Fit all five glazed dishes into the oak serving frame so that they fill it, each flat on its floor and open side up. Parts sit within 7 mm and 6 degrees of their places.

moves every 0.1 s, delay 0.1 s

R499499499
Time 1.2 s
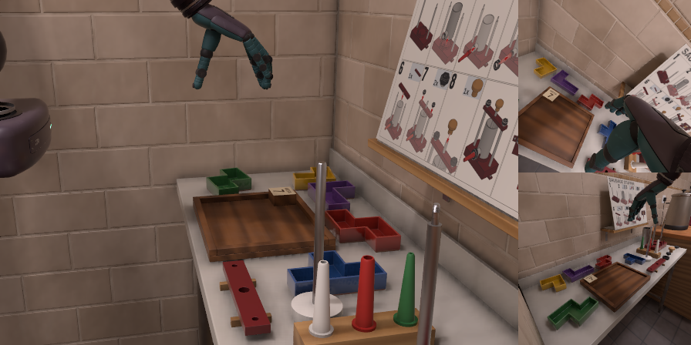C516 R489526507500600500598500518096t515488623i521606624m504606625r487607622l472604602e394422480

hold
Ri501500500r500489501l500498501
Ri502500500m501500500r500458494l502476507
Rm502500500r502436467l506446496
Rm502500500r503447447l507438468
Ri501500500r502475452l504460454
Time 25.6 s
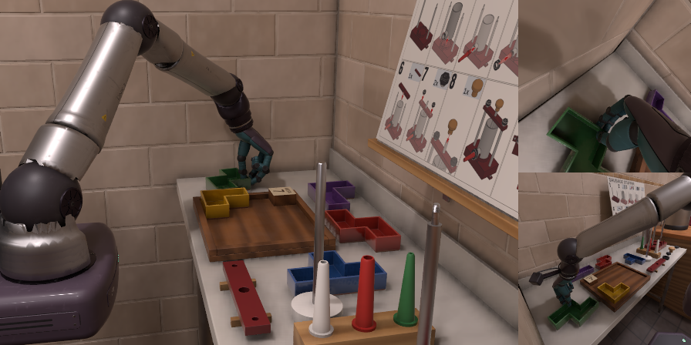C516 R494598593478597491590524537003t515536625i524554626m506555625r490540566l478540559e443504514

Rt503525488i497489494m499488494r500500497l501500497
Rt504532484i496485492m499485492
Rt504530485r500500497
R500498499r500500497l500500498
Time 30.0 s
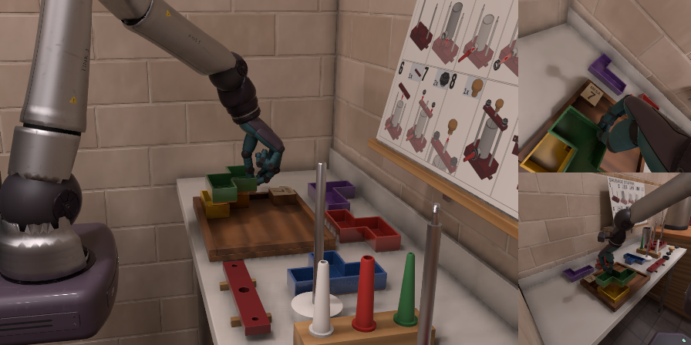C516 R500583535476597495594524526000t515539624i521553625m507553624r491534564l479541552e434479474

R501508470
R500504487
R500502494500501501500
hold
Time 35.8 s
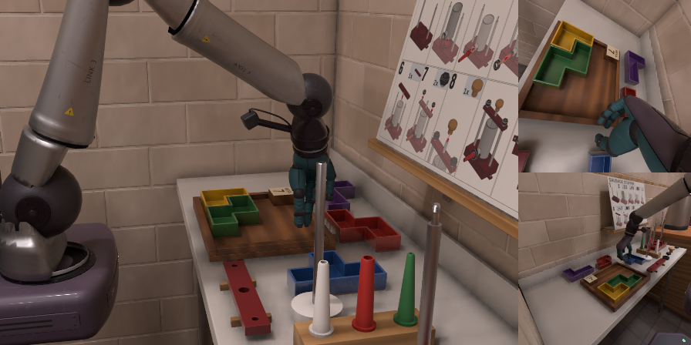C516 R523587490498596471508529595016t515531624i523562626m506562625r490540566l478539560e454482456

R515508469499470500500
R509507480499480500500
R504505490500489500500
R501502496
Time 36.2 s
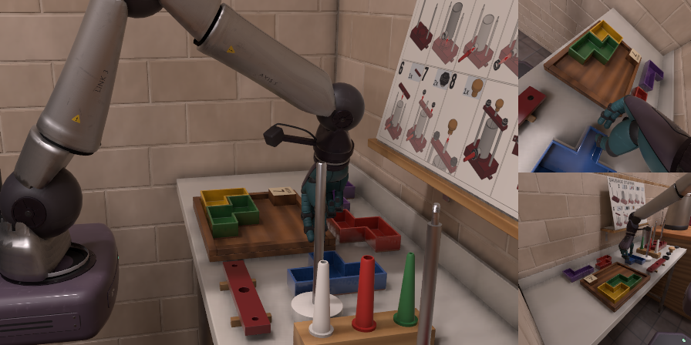C516 R527590482506595471480530593016t515531624i523562626m506562625r490540566l478539560e461485454

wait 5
R499500500
hold
hold
hold
R500505499
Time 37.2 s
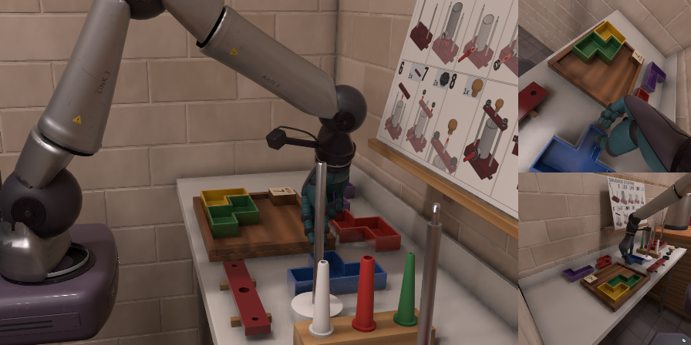C516 R528590482507595471479530593016t515531624i523562626m506562625r490540566l478539560e461485454

R500511499499500499500
R500516499
R500518500
R499515500500500500500
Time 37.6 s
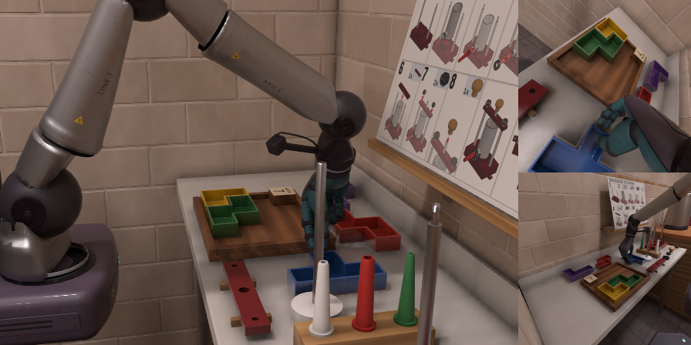C516 R528594482507595470479531593016t515531624i523562626m506562625r490540566l478539560e464487454

R499512500
R499506499
hold
hold
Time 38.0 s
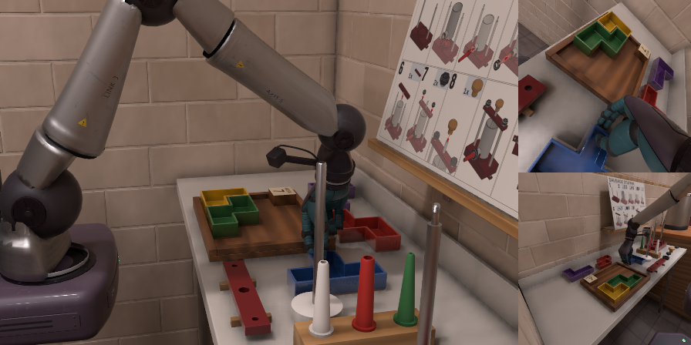C516 R528598482507595470479531593016t515531624i523562626m506562625r490540566l478539560e465488454

hold
Rt500504500i500495500m500495500
hold
Rt500504500i500494500
Rt500504500i500494500m500495500
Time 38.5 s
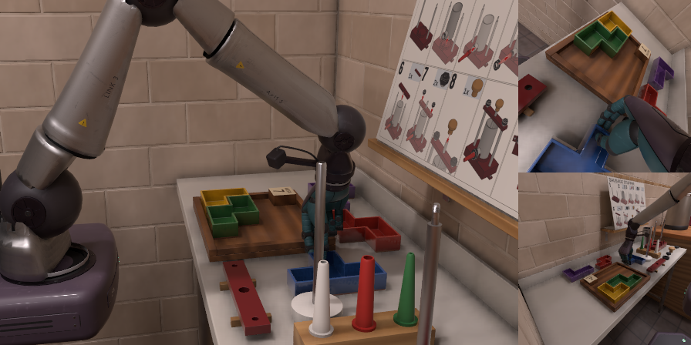C516 R528598482507595470479531593009t515534624i524558626m506558625r490540566l478539560e465488454

Ri500494500m500495500
Rt500504500i500499499m500495500
Rt500501500i500499499
Rt501512496i498493497m500495497r500500499l500500499
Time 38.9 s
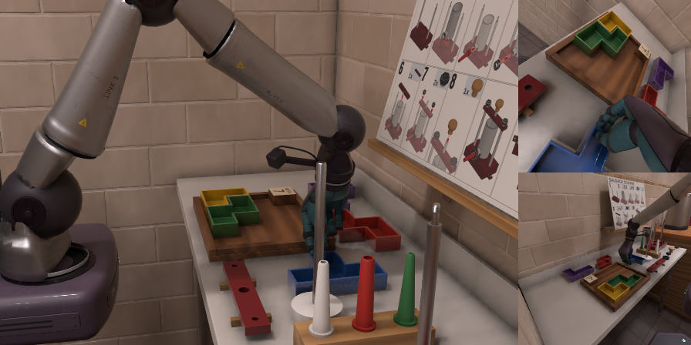C516 R528598482507595470479531593003t515536625i524555626m506554626r490540566l478539560e465488454

Rt502524489i497486495m499489493r500500497l501500497
Rt504532484i496482493m499485491
Rr500500497
Rr500500497l501500498
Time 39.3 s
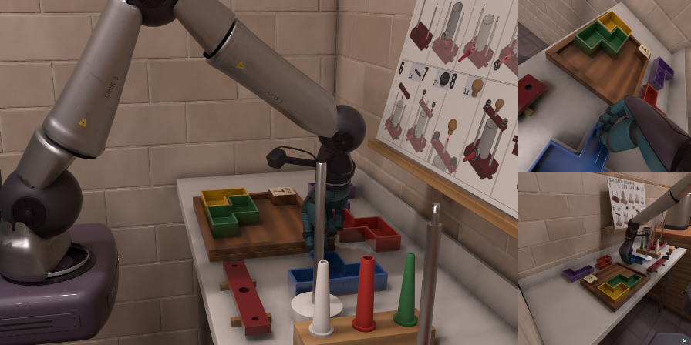C516 R528598482507595470479531593000t515538624i524552625m504553625r490540563l479539557e465488454

Rt504532484l500500498
Rr500500497l500500498
Rr500500497l500500498
hold
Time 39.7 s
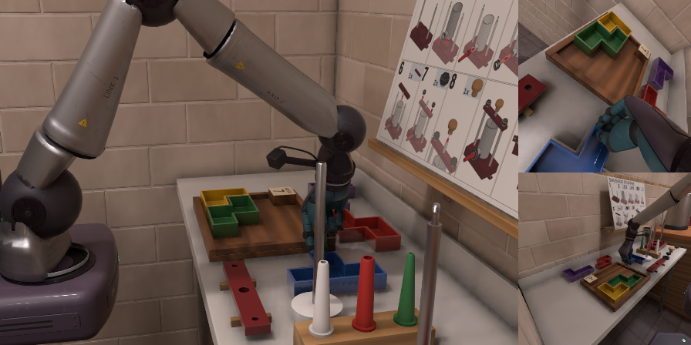C516 R528598482507595470479531593000t515538624i524552625m503552624r490540560l479539555e465488454

Rr500497502l500501498
hold
hold
Rr500497503
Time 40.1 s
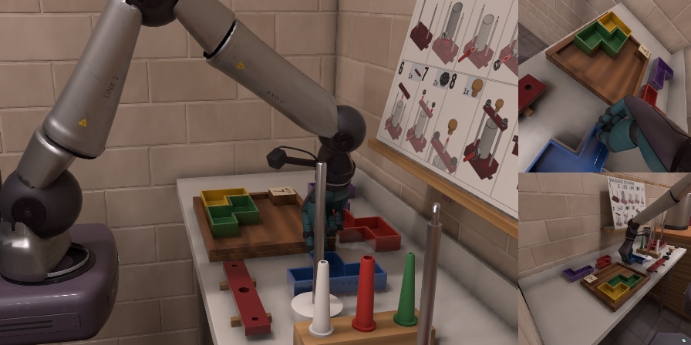C516 R528598482507595470479531593000t515538624i524552625m503552624r491537562l479540553e465488454

hold
Rr500497503
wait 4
R499495499
R499491499
R499484500
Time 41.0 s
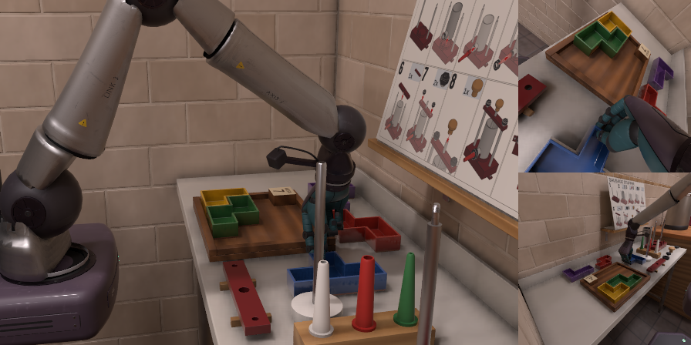C516 R528598482507595470479531593000t516538624i524552625m503552624r491533565l479540553e465487454

R499479500
R499476500
R499477499
R499481499
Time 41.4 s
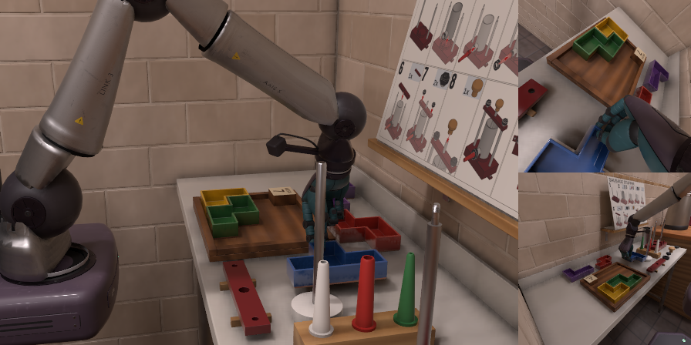C516 R528591482507595470479531593000t516538624i524552625m503552624r491533565l479540553e461485454

R499487499
R500492500
hold
hold
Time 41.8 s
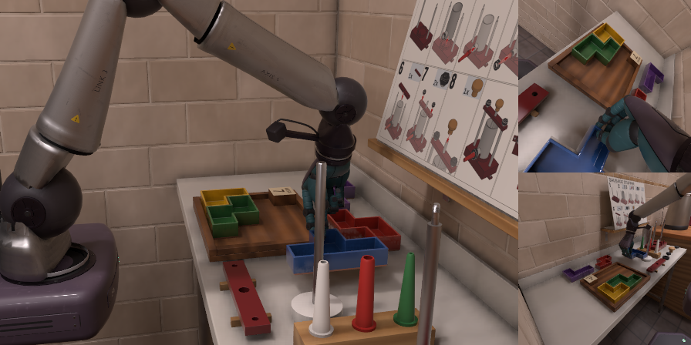C516 R528587482507595470479531593000t516538624i524552625m503552624r491533565l479540553e460485454

hold
R498497509499507500500
R498495521499514500500
R497493537500524500500
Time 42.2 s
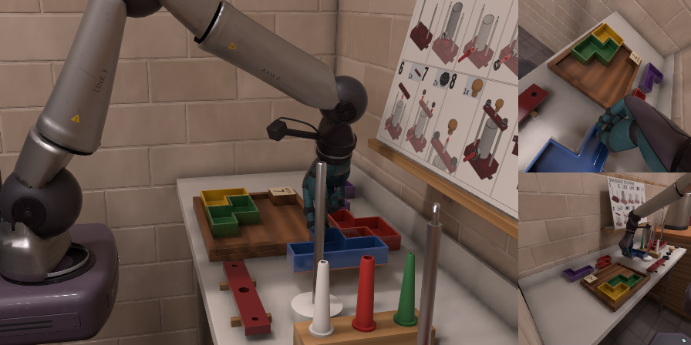C516 R528586484506595470483531594000t516538624i524552625m503552624r491533565l479540553e459484455

R497492547500531499500
R496490556500536499500
R496489560500539499500
R496488562501541499500
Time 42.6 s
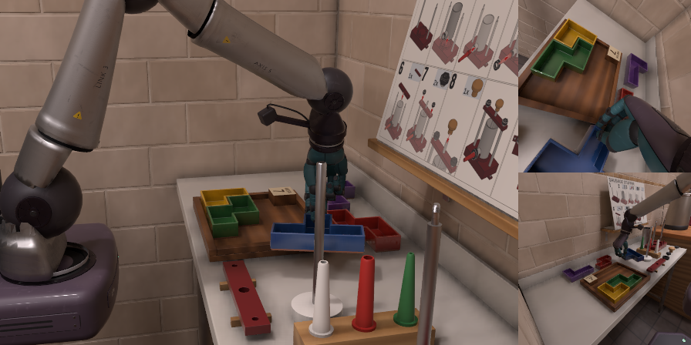C516 R526584500494595469518531593000t516538624i524552625m503552624r491533565l479540553e456483462

R496488563501542499500
R496489563501542499500
R496491563501542499500
R496494562501542499500
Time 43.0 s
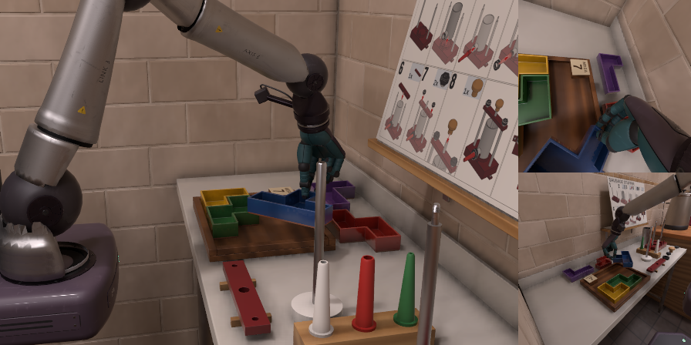C516 R525581522481595476560530574000t516538624i524552625m503552624r491533565l479540553e452484473

R495498560501541499500e489511548
R495504552501537499500
R496510540501530499500
R498512524500522500500
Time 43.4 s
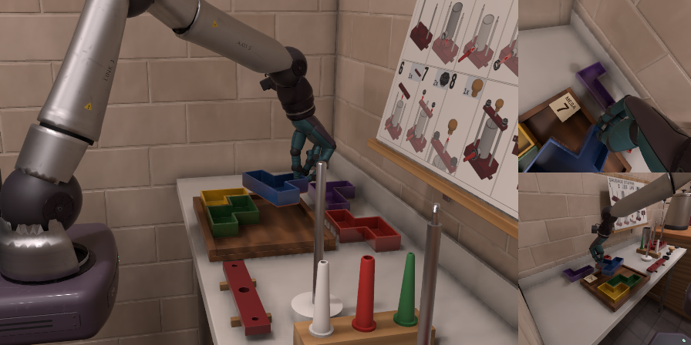C516 R523581543474596488587529539000t516538624i524552625m503551624r491533565l479540553e448488488

R499512511500514500500
R499507504500508500500
hold
R499500499
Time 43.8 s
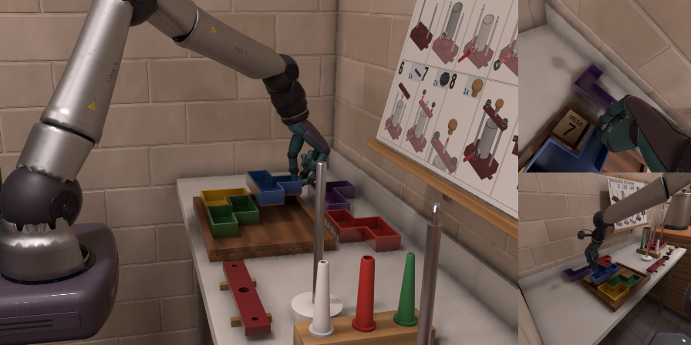C516 R523585548473596493593528524000t516538624i524552625m503551624r491533565l479540552e448490493

hold
hold
R500499498501499501500
R500500498
R500502498502499501500
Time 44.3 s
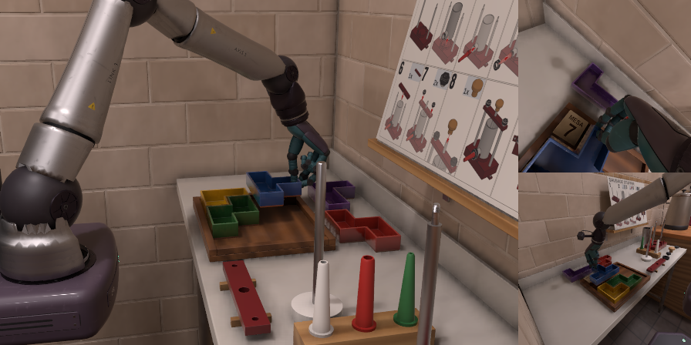C516 R523585548473596493593528524000t516538624i524552625m503551624r491533565l479540553e448490493

R499504499
R499505499
R499506499
R500506499
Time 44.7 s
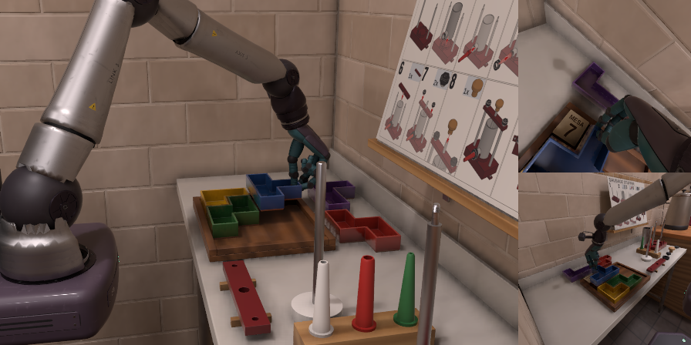C516 R523588548472596494593528525000t516538624i524552625m503551624r491533565l479540552e449490493

R500506499
R499505499
R499505499
R499505499
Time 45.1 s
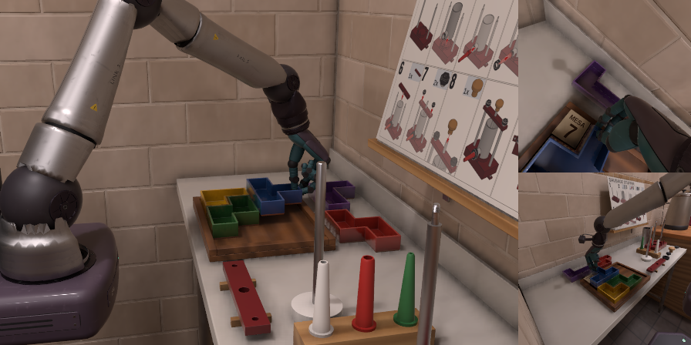C516 R523590548472596495593528525000t516538624i524552625m503551624r491533565l479540553e450491494

R499506499
R499506499
R499506499
R499506499
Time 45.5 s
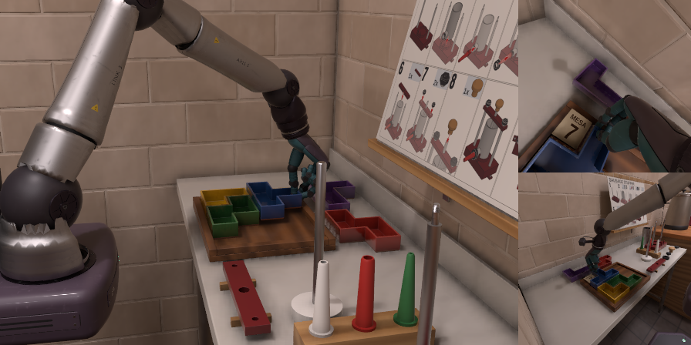C516 R523592548472596495593528525000t516538624i524552625m503551624r491533565l479540552e450491494

R499506499
R499504499
hold
hold
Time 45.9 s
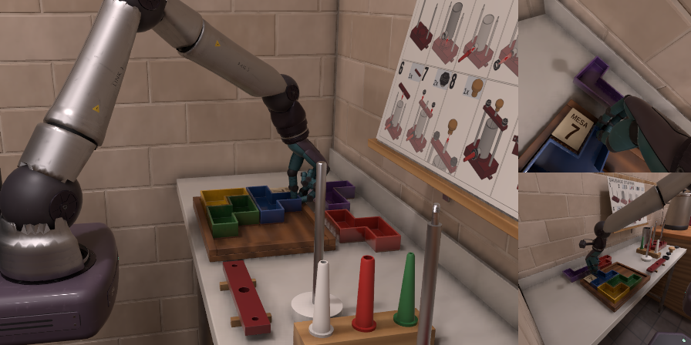C516 R523594548472596495593528525000t516538624i524551625m503551624r491533565l479540552e451492495

Rt502525489i496488495m502491495
Rt501509497i499496498m501497498
Rt500499500i500501500m500501500
R500498498t500497500i501503500m499503500
Rt500496499i500505500m499505500
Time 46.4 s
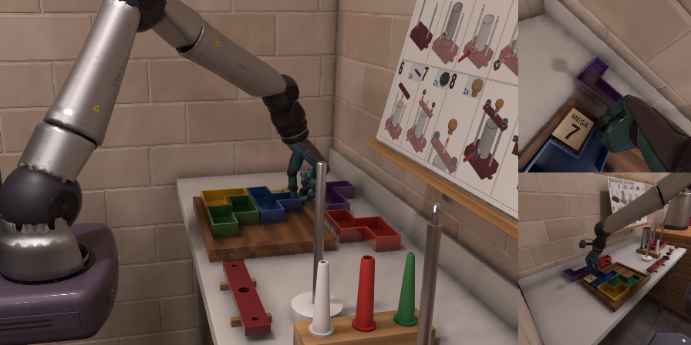C516 R523594548472596495593528525002t516535625i524552625m503552624r491533565l479540553e451492495

R499497499t499494500i501511501m500510501r500502500l500499503
R499495499i499511500m502507501r500504501l500499504
R499493499t499498500i500507500m502505501r500503501l500499503
R499490499i499503499m502502500l500500502
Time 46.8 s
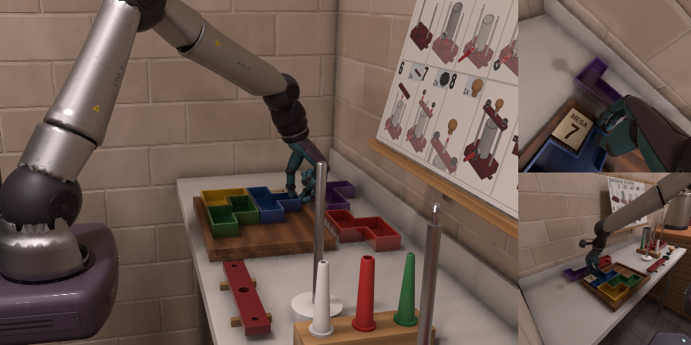C516 R523593548472596494593528525018t515530624i524563625m504561625r491537566l479539556e450492495

R499487499t500501500i500499500m502501500r500502500l500500502
R499486499t500501500r500502500
R499488499r499503500l500500503
R499492499
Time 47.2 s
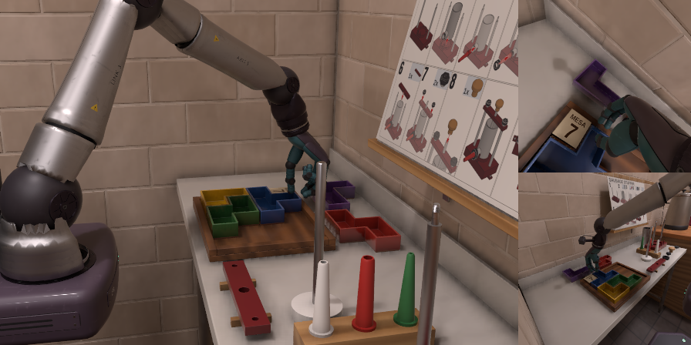C516 R523589548472596494593528525017t515531624i524563625m506562625r491538566l479539558e449491493

hold
hold
hold
R501496499500500499500
R503493501501500498500
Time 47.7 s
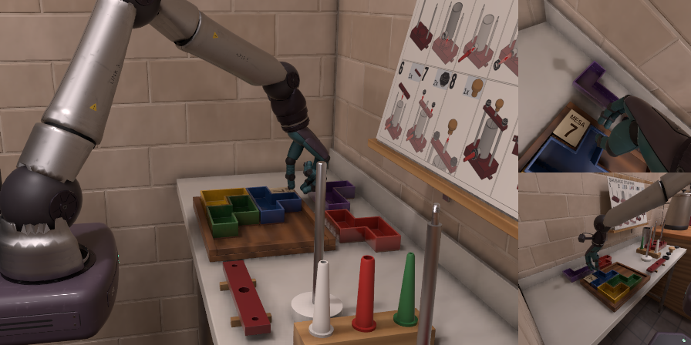C516 R523588548472596494592529525016t515531624i524562625m506562625r490540566l478539560e449490493

R511491506502501496500
R521492514503502494500
R536496524505503490500
R546501531506503487500
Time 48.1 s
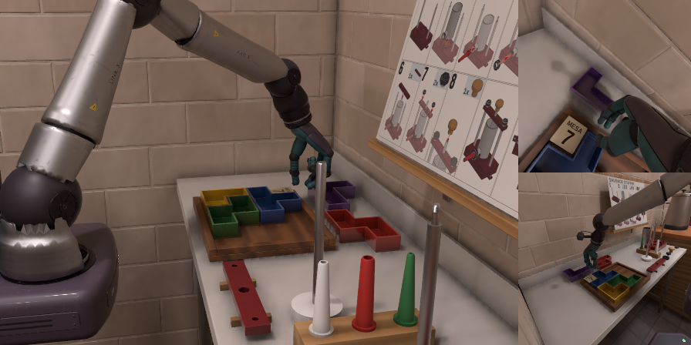C516 R528586551477597497594523524016t515531624i524562625m506562625r490540566l478539560e451492496

R546506531506503487500
R539509526506502489500
R525509516504502492500
R514507507503501494500
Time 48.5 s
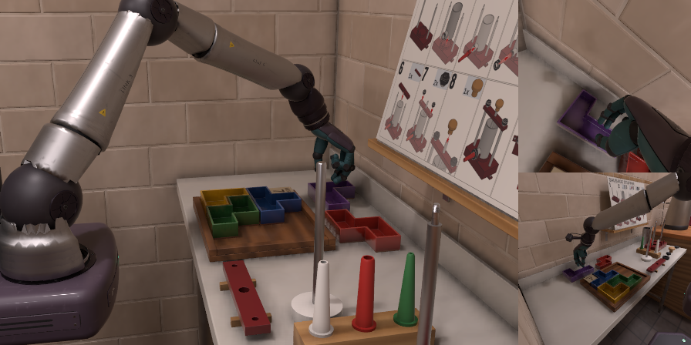C516 R543588562490599504597509523016t515531624i524562625m506562625r490540566l478539560e456500503

R505504502
hold
hold
hold
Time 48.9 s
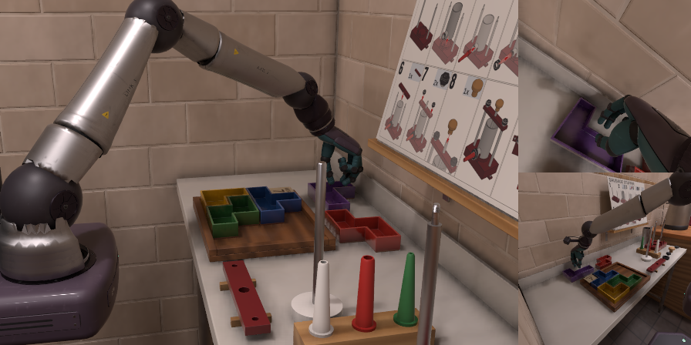C516 R546590563494600506597504522016t515531624i524562625m506562625r490540566l478539560e456501504

hold
R498505500
R498511500500500501500
R498517500
R499519499
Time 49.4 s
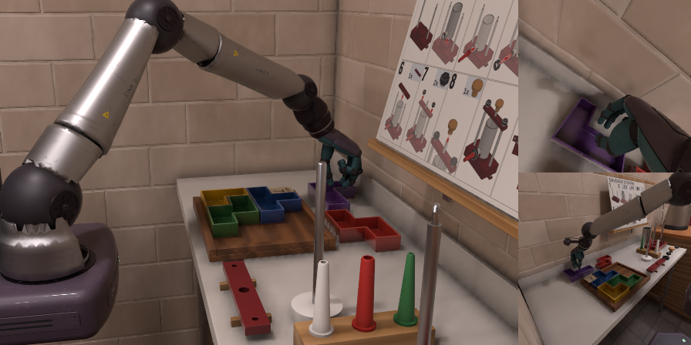C516 R546592564494600506597505522016t515531624i524562625m506562625r490540566l478539560e457502505

R499516499
R499512499
hold
hold
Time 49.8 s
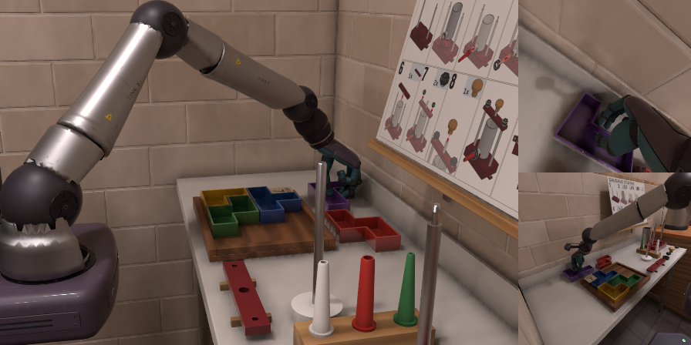C516 R546598564493600506597505522016t515531624i524562625m506562625r490540566l478539560e458504507

R499500498
hold
hold
hold
hold
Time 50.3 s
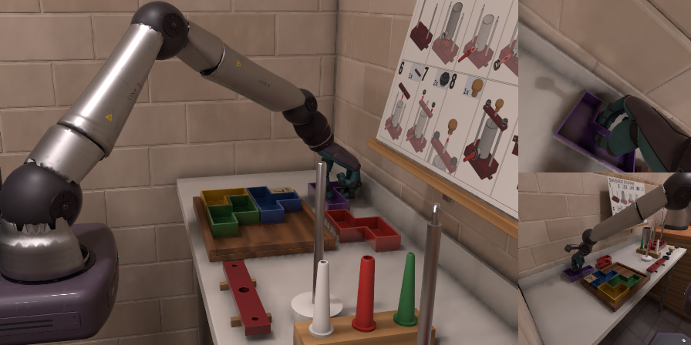C516 R545598564493600506597505522016t515531624i524562625m506562625r490540566l478539560e458504507

Rt500504500i500495500m500496500
hold
Rt500504500i500495500m500496500
Rt500504500i500495500m500496500
Rt500504500i500495500m500496500
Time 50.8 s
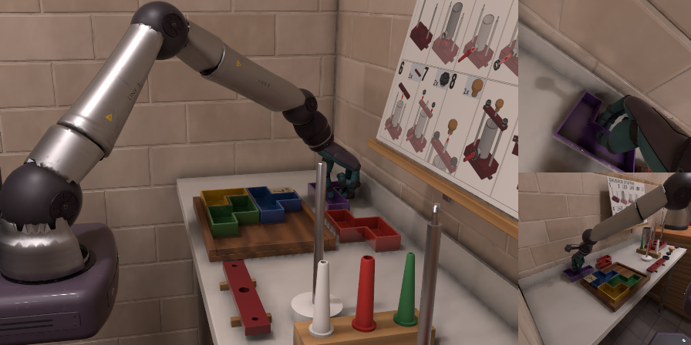C516 R545598564493600506597505522007t515536624i524557626m506558625r490540566l478539560e458504507

Rt500504500i500494500m500496500
Rt500504500i499500499m500495500
Rt500499500i499501499m500498500
Rt501512496i498493497m500495497r500500499l501500499
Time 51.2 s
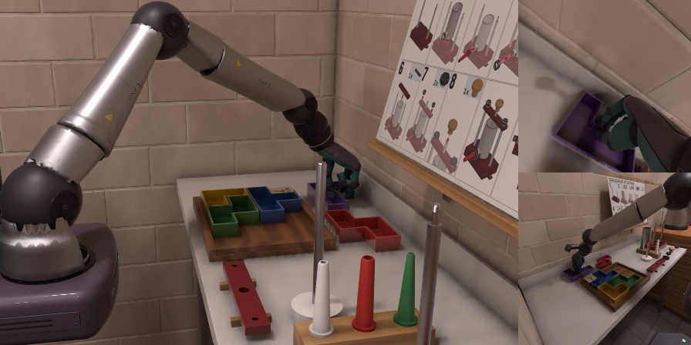C516 R546598564493600506597505522003t515537625i524555625m506554626r490540566l478539560e458504507

Rt503524489i497486495m499490493r500500497l501500497
Rt504533483i496482493m499485491
Rt504531484m499486492r500500497
Rr500500497l501500498
